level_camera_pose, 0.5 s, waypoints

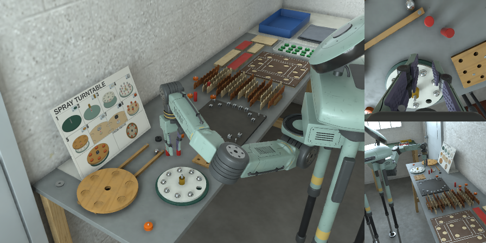R -39 900 1145, 1 100 0, 88 -1 47, 25. Base. Camera 992, 0 56 83, 100 1 0
R490725536501600500588499547025 B500500500

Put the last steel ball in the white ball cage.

R471731556501600500580500560025
